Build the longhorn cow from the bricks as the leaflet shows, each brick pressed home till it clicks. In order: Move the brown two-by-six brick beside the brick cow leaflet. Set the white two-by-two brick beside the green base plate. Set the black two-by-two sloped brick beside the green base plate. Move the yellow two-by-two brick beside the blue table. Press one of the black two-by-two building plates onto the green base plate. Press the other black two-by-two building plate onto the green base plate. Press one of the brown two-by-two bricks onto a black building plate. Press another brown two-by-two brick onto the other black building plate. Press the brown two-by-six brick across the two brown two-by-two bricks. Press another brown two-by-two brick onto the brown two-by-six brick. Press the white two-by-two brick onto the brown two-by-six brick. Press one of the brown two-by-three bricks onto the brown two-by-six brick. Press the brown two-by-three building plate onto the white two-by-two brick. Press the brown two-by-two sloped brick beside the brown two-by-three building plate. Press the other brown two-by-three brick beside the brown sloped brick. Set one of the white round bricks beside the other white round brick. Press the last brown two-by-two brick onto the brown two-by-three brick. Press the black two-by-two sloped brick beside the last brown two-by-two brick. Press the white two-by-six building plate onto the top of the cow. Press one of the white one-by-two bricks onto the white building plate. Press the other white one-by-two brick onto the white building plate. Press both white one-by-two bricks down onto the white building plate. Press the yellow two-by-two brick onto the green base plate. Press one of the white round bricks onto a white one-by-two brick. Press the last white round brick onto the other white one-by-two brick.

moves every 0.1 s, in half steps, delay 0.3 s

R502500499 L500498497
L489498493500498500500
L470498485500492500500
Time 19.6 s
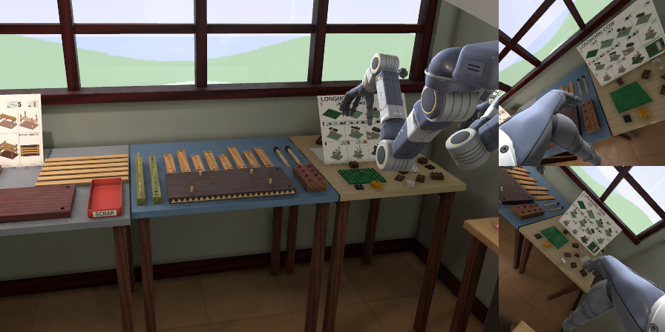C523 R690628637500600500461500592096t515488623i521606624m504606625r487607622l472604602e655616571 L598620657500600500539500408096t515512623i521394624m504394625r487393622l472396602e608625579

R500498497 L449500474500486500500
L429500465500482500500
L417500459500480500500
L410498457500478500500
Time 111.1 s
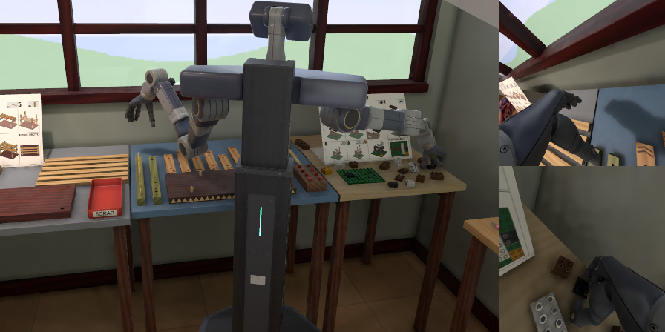C523 R698698730500600501591500542023t516520606i517573607m506544574r490540566l479539560e637623652 L391656736500600500578500437096t515512623i521394624m504394625r487393622l472396602e448660683

Ri501496501
Rt500496500i500495500
Ri500495500
Rt500502500i499500500
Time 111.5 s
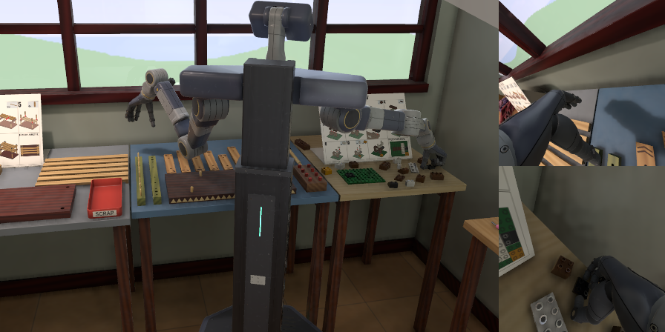C523 R699698730500600501591500542018t517523606i518568607m506544574r490540566l479539560e637623652 L391656736500600500578500437096t515512623i521394624m504394625r487393622l472396602e448660683

Rt500506499i500499499m500500497r500500497l500500498
hold
Rt500504499i500497499m500500497r500500497l501500497
Rm500500497r500500497
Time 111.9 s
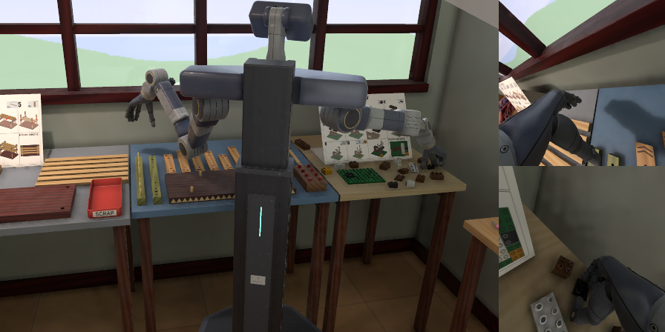C523 R698698730500600501591500542017t517523606i517566607m506544574r490540566l479539559e637623652 L391656736500600500578500437096t515512623i521394624m504394625r487393622l472396602e448660683

Rm500500497r500500497l501501498
Rm500500497r500500497l500500498
R499498496
R498480497m500500497r500501497l500500498
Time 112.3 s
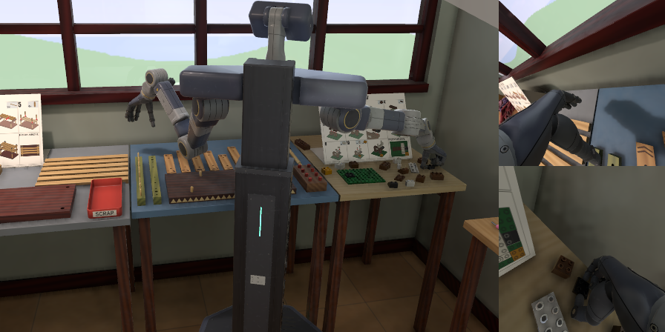C523 R698698730500600501591500542016t517525606i517567607m506544569r490540562l479540556e637623652 L391656736500600500578500437096t515512623i521394624m504394625r487393622l472396602e448660683

R493458495500496500500
R477452490500488500500
R455458482500478500500m500501498r499501499l500501499e529462444
R432474472500466500500e530464428
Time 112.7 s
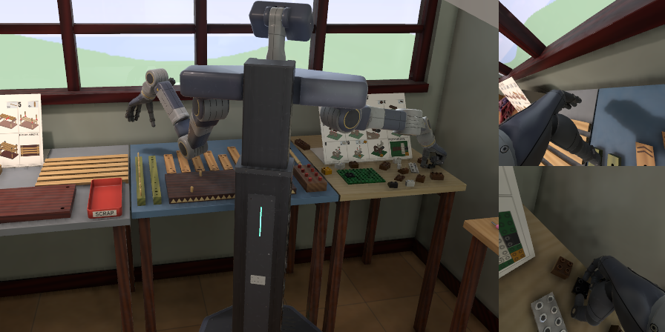C523 R698694730500600501590500543016t517525606i517567608m506544566r490541558l479540554e639620650 L392656736500600500578500437096t515512623i521394624m504394625r487393622l472396602e448660683

R411488465498456501500
R400494464500452503500
R399494463500450503500e512488424
R396494462501448502500e508486435
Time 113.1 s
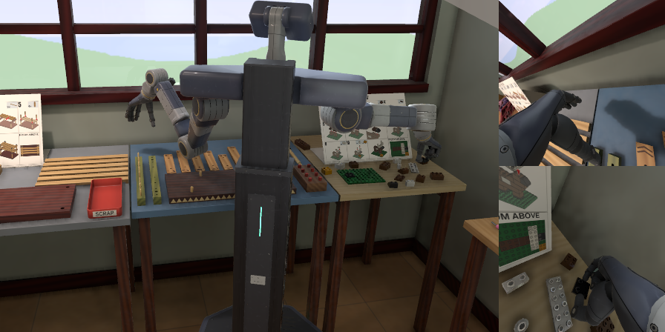C523 R684688724500600500577500564016t517525606i517567608m506545564r490542558l478541553e646613634 L391656736500600500578500437096t515512623i521394624m504394625r487393622l472396602e448660682

R396494462501448502500e504486443
R396494462500448503500
R396494462500448503500
R396494462500448503500
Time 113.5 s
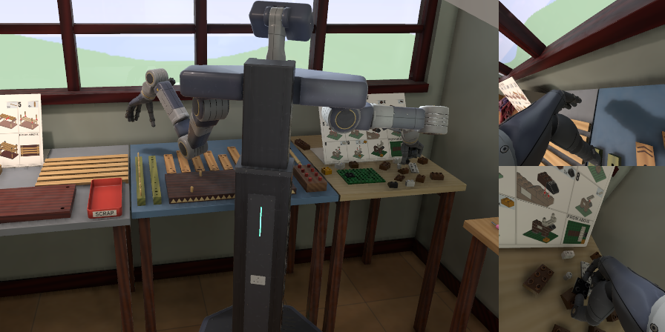C523 R661687716500600500547500588016t517525606i517567608m506545564r490542558l478541553e648609618 L392656736500600500578500437096t515512623i521394624m504394625r487393622l472396602e448660683

R397494464500450503500e498492468
R404496466500452500500e498492478
R414500469500456500500e498504484
R433518477500466503500e499514496
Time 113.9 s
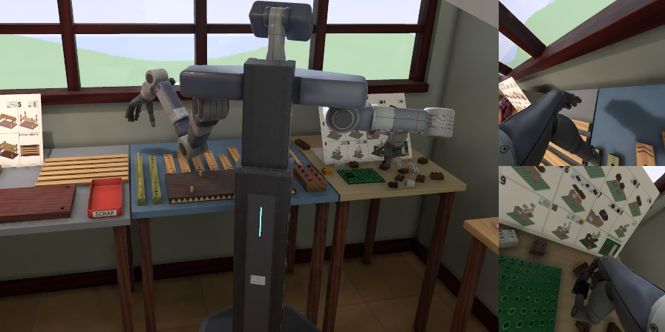C523 R638686708499600500510500599016t517525606i517567608m506545564r490542558l478541553e647608609 L392656736500600500578500437096t515512623i521394624m504394625r487393622l472396602e448660683

R456534484500478503500
R478534492501488502500
R493524498500496500500
R499516498
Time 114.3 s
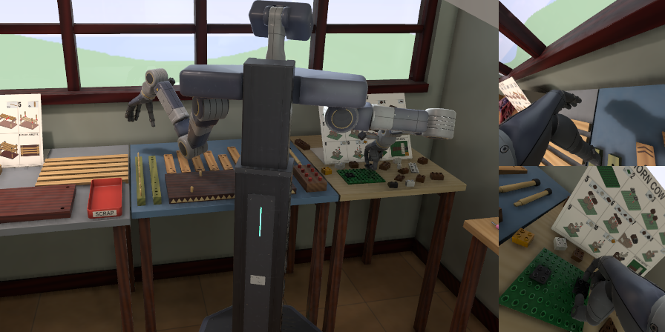C523 R624690703499600499484500599016t517525606i517567608m506545564r490542558l478541553e647610607 L391656736500600500578500437096t515512623i521394624m504394625r487393622l472396602e448660682

R499508498
hold
hold
hold
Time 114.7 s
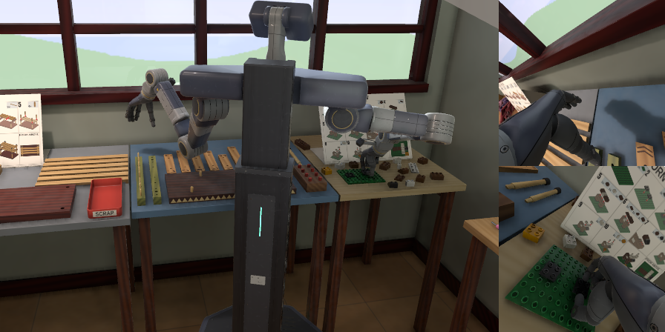C523 R623694703499600499482501598016t517525606i517567608m506545564r490542558l478541553e647613607 L391656736500600500578500437096t515512623i521394624m504394625r487393622l472396602e448660682

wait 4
R496500498496500514500t499507498i502490496m500499502r500500501
R493500498491498525500t500514495i503483492
R494502499495498517500t501520491i504479488m500499500r500501500
R497504500m500501498r500501498l500500499
R499504498t502522489i504478488
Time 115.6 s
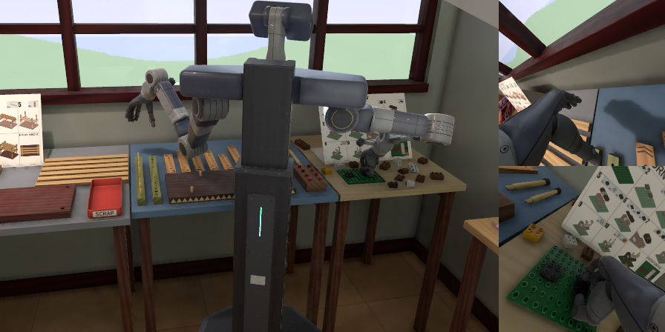C523 R622694702492600497482502598016t516525607i517567607m506544565r490542558l478541553e646616607 L391656736500600500578500437096t515512623i521394624m504394625r487393622l472396602e448660682

R499504498500500500500r500501498l500501499
Rm500500499
R502504499
hold
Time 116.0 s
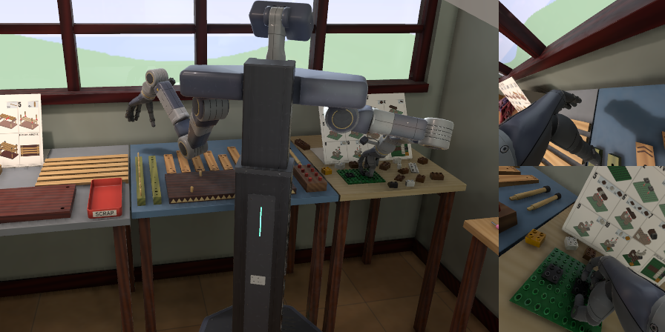C523 R621695702487599495481502598016t517525607i518566608m506545564r490542557l478541552e646617608 L391656736500600500578500437096t515512623i521394624m504394625r487393622l472396602e448660682

hold
hold
R500500497t501518492i503483491
Rt500506498i501494498
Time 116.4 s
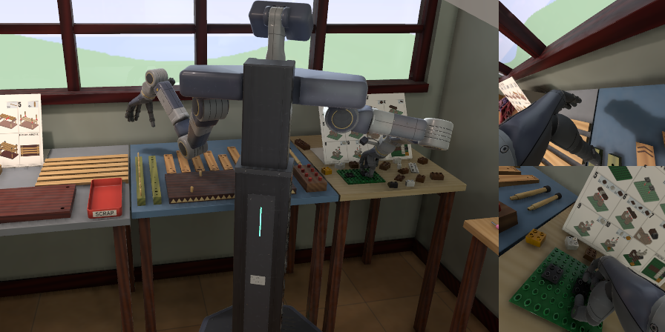C523 R621695702487599495481502598016t516525608i517566608m507545563r490543556l478542551e646618608 L391656736500600500578500437096t515512623i521394624m504394625r487393622l472396602e448660682

Rt500499500i500501500
Rt500497500i500502500
Rt500496500i500504500
Rt499495500i499505500
R500498500t500498500i499504500m500499503r500499502l500499502
Rm500499505r500498503l501498502
Rt501502500m500499505r500498503l501498503
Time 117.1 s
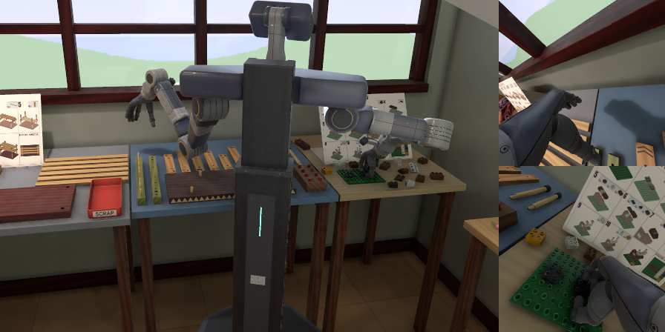C523 R621695702487599495481502598022t516521607i517570608m507545563r490543556l478542551e646618607 L391656736500600500578500437096t515512623i521394624m504394625r487393622l472396602e448660682

R499488498t500502499m500500506r500497503l501499503
R499480498500500497500t501504499i501497500m500500507r500499507l501499506
R500486497502500496500t501504498i501496498m500500505l501499504
R499494498503500495500t500503500i500497500l500500503e502484503
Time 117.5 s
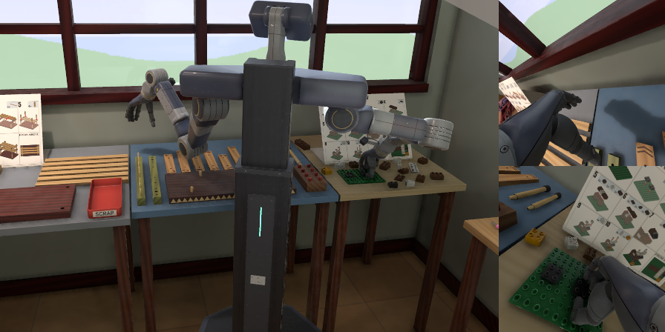C523 R621694703487599495481502598022t516521607i517572608m507544569r490540560l478540555e646617607 L391656736500600500578500437096t515512623i521394624m504394625r487393622l472396602e448660682

R499498498502500493500t500503500i500497500l500500501
R499500498502498493500i500496501
R499500498503498495500t501503500i501495500
R499500496503500495500t501503500i501495500
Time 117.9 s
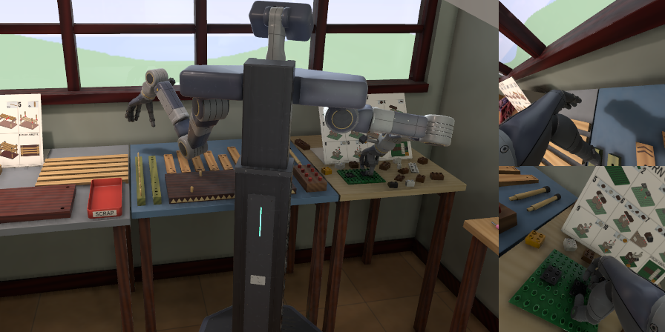C523 R621693703491600497481502598016t517525607i517569608m506544574r490540566l479539559e647613608 L391656736500600500578500437096t515512623i521394624m504394625r487393622l472396602e448660683

R500500497502500493500t500503500i500496500
R500498497502500493500t500503500i500495500
R499498498502500493500t500503500
R499500498503500495500t500503500
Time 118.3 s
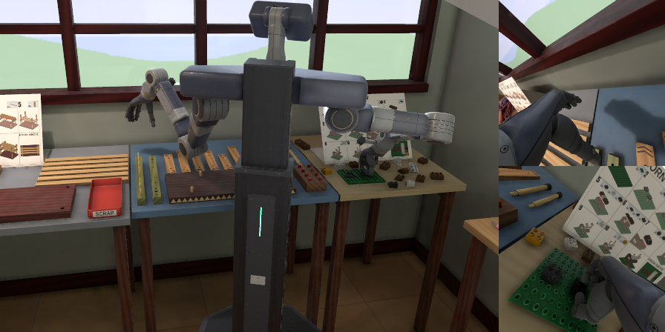C523 R622693702496600499481500598009t518529607i518563608m507544574r490540566l479539559e647612608 L391656736500600500578500437096t515512623i521394624m504394625r487393622l472396602e448660683

Rt500503500
Rt500503500
Rt500501499i500497499
Rt501505497i502493497m500500497r500500497l500500498
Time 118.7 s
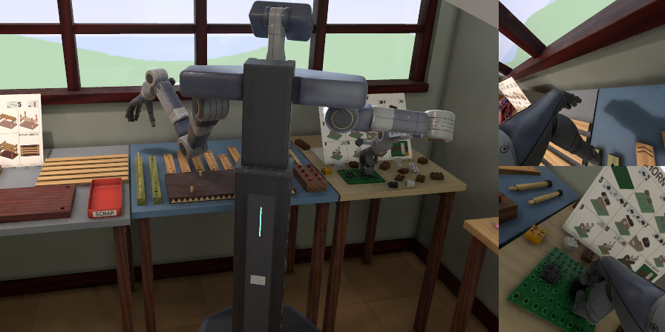C523 R622693702500600501481499598004t517533607i518559608m507544574r490540566l479539559e647611608 L391656736500600500578500437096t515512623i521394624m504394625r487393622l472396602e448660683

Rt500500499i500499499m499500500r500500501l501500500
Rt500500501i499502501m500500501r500500501l500500501
Ri499504502m500500502
R502500499
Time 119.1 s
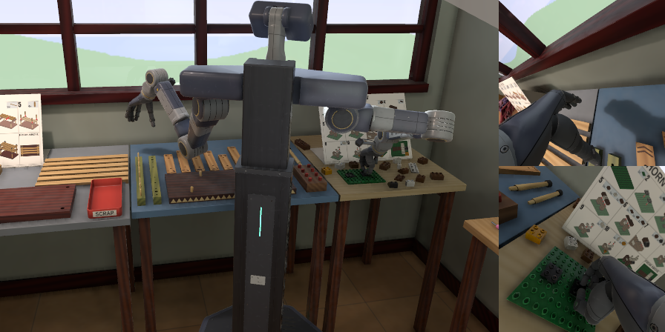C523 R622693702500600501481499598000t518536605i519555606m506544572r490540564l479539558e647611608 L391656736500600500578500437096t515512623i521394624m504394625r487393622l472396602e448660683

hold
hold
hold
R499502496499500498500
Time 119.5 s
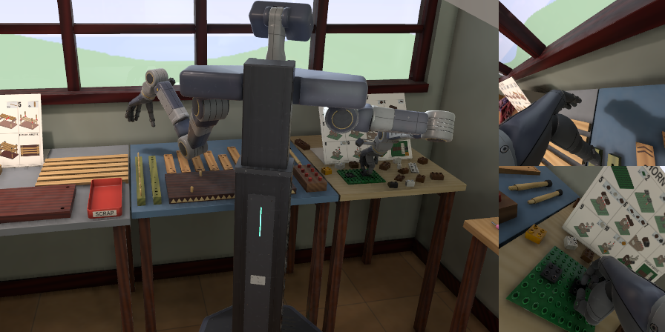C523 R622693703500600501481499598001t518535606i518559608m506544574r490540566l478539560e647611608 L391656736500600500578500437096t515512623i521394624m504394625r487393622l472396602e448660683

R498504494
R499506496
R499510496
R499514496
R498516497
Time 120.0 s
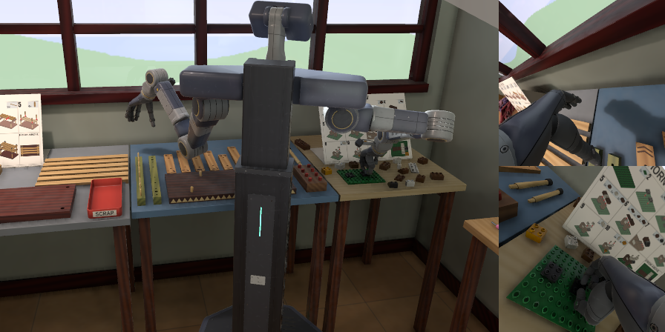C523 R622694702500600500481500598001t518535606i518559608m506544574r490540566l478539560e647611608 L391656736500600500578500437096t515512623i521394624m504394625r487393622l472396602e448660683

R499518498
R499520496
R499520496t500499503i499500502
hold
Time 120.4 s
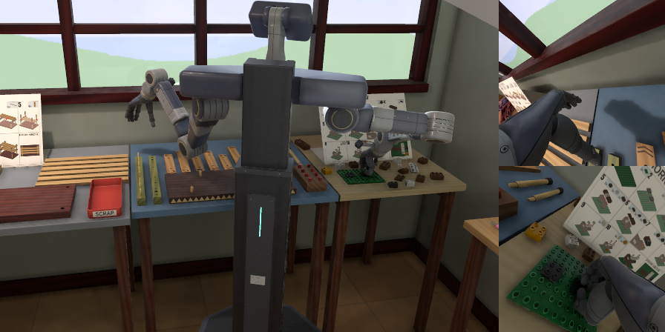C523 R622695702500600501481499598000t517536605i519558606m506544574r490540566l478539560e647612608 L391656736500600500578500437096t515512623i521394624m504394625r487393622l472396602e448660683

Rt501501502i500500501l501500499
Rt500503500i500498500m500500498r500500498l501500498
Rt501505499i501497499m500500497r500500497l501500497
Ri501496499m500500497r500500497
Rt501503500m500500497r500500497l501500497
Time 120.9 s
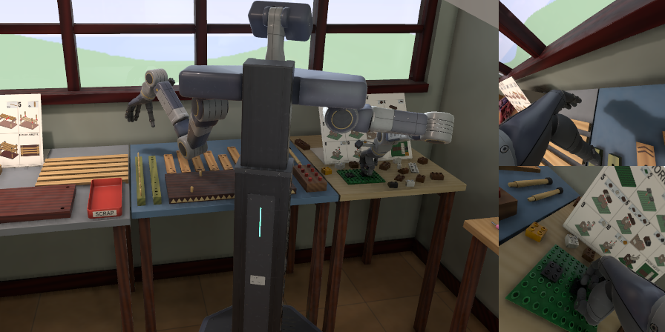C523 R622695702501600501481499598000t517537604i519558606m506544574r490540566l479539559e647613608 L391656736500600500578500437096t515512623i521394624m504394625r487393622l472396602e448660683

Rm500500497r500500497
Rl500500498
R498504491t500498502i499501502m500499500r500501500l500501500
R498494491t500494504i499504504m500500502r500500502l500500503e502486499
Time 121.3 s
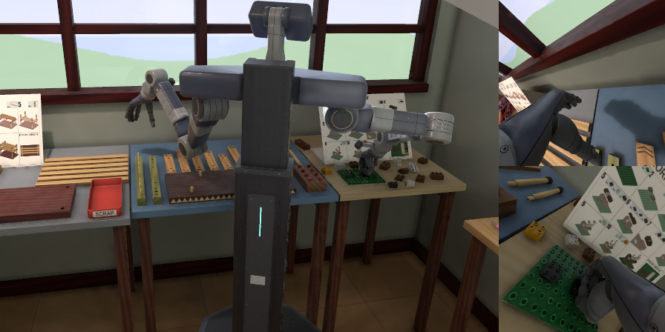C523 R622695703500600501481499598000t518541602i520555604m506544570r490540562l479539556e647613608 L391656736500600500578500437096t515512623i521394624m504394625r487393622l472396602e448660683

R501474494t499491504i498507504
R500458497t499491504m500500502r500500502l500499504
R499454498t500496501m500500502r500500502l500500502
R499462498i500501500m500500502r500500502
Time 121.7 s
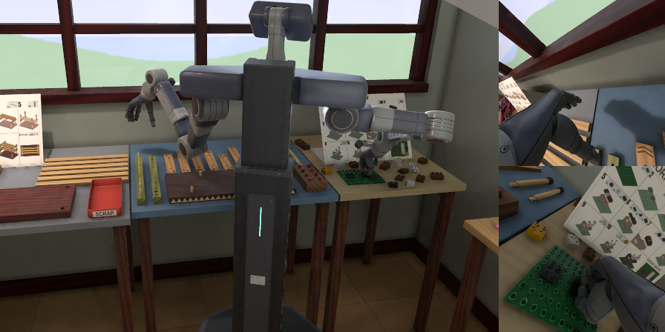C523 R622693702500600500481500598000t518537605i518559607m507543570r490540563l479539557e647610608 L392656736500600500578500437096t515512623i521394624m504394625r487393622l472396602e448660683

R500478500m500500502r500500502
Rm500500502
hold
hold
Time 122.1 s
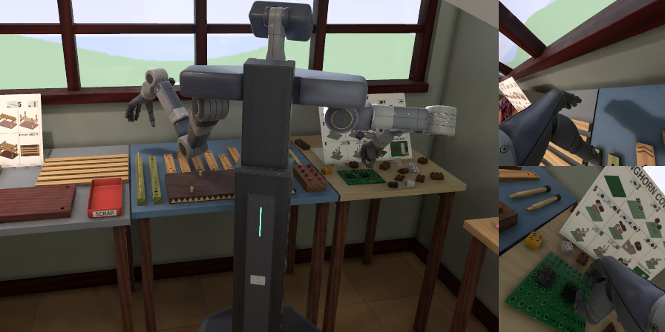C523 R622685702500600500481500598005t518533606i518562608m507543573r490540565l479539559e647606606 L391656736500600500578500437096t515512623i521394624m504394625r487393622l472396602e448660683

hold
Rt500497504i499503505m499500504
Rt500485514i499517515m499505523
Rt499470518i501532517m497528544
Rt499462512i504534510m498552544
Rt498472503i505522502m499553526
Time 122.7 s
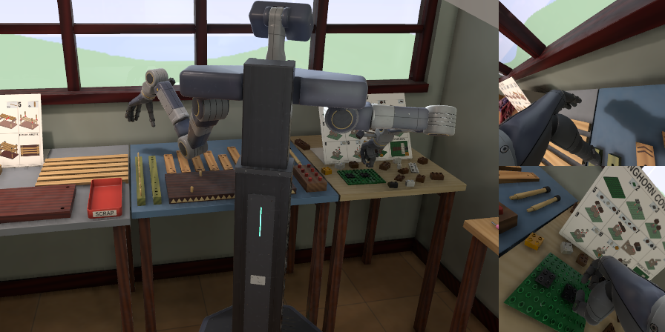C523 R622685702500600500481500598008t518531609i517564612m506543577r490540566l479539559e647606606 L391656736500600500578500437096t515512623i521394624m504394625r487393622l472396602e448660683

Rt498485498i505509499m503536507
Ri503505499m503517500
Rt499497499i502503499
R502496499t500499500i501502499m501501499
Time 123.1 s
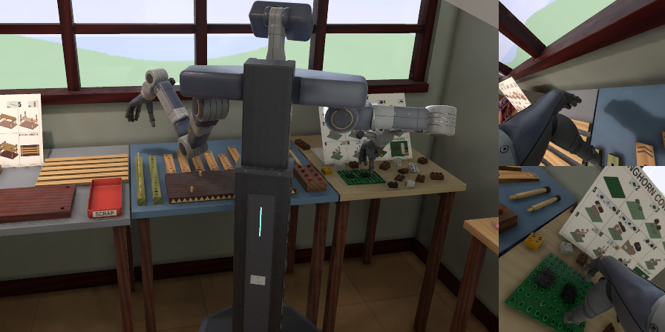C523 R622685702500600500481500598092t516491624i521602625m504596626r490540566l479539559e647606606 L391656736500600500578500437096t515512623i521394624m504394625r487393622l472396602e448660683

R509482495500502500500
R519470495500506500500t500504501i500497501m500497500e498476491
R531478494500512500500t500507502i500495502m500497501
R542492492500518500500t500504501i500495501m500496500
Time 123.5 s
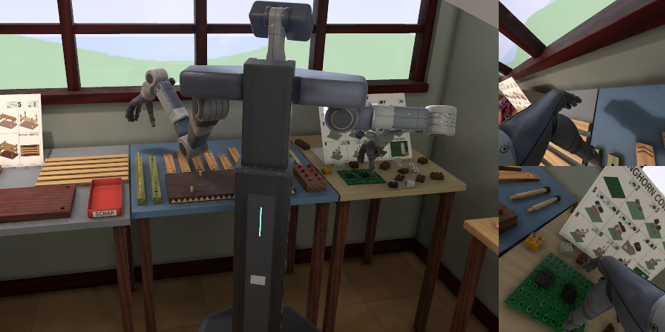C523 R622685702500600500481500598096t515488623i524605625m506605625r490540566l479539559e647605606 L391656736500600500578500437096t515512623i521394624m504394625r487393622l472396602e448660683

R549500492500518500500t500507502i500496501m500497500
R549502492500518500500t500516503i500493501m500493500r500501498l500500498
R548502493500518500500t500502500i500498499m500496500r500500501l500500501
R548502493500518500500i500499499m500495500r500500501l500500501e499494496
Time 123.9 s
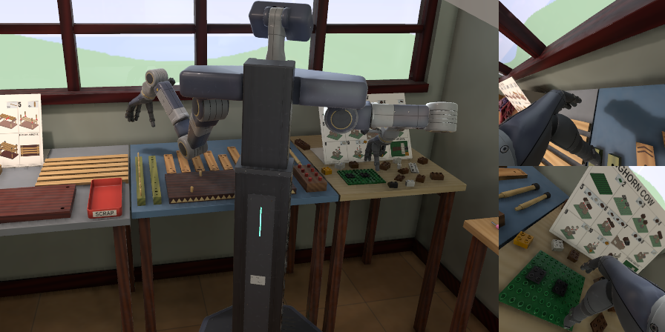C523 R630681701500600500491500600092t515493624i524599626m506601625r490540566l479539559e646603602 L391656736500600500578500437096t515512623i521394624m504394625r487393622l472396602e448660683

R548504493502518499500t500494498i500500499m500497500
R547504491502518499500t500499499i500497500m500495500
R547504491500518500500t500502499i500496500
R549502492500520500500t500507500i500496500m500495500
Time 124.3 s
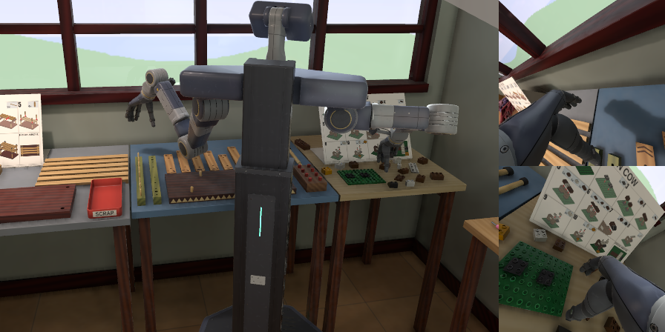C523 R641682700500600500505500600083t515498625i524596626m506595625r490540566l478539560e646603600 L391656736500600500578500437096t515512623i521394624m504394625r487393622l472396602e448660682

R547502491500518500500t500504500i500496500m500496500e500494500
R547502491500518500500t500504500i500496500m500495500
R548502493499518498500t500504500i500496500m500496500
R548504493500518500500i500496500m500495500
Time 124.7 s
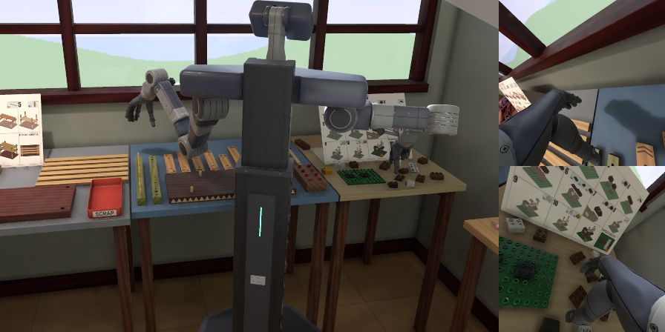C523 R652683698500600500519500598074t515502625i524591626m506590625r490540566l478539560e645603599 L392656736500600500578500437096t515512623i521394624m504394625r487393622l472396602e448660682

R548502493502518499500t500504500i500496500m500496500
R547502491502518499500t500507500i500496500m500495500
R547502491500518500500t500504500i500496500m500496500e502498509
R547502491500518500500t500503500i500496500m500495500
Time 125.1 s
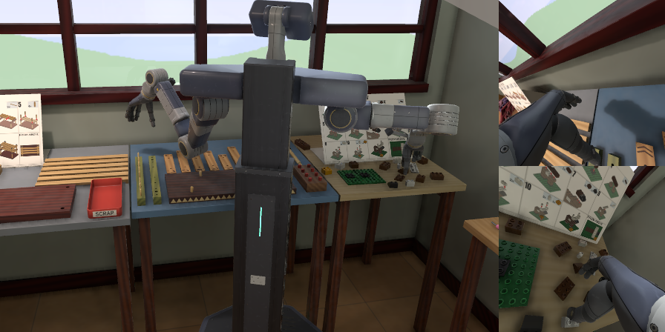C523 R663684696500600500533500594064t515506625i523586626m506584625r490540566l478539560e645604599 L391656736500600500578500437096t515512623i521394624m504394625r487393622l472396602e448660682

R539502495499516498500t500504500i500495500
R529500495499512498500i500496500
R516500495500506500500t500504500
Rt500504500i500498500m500498500l500500499
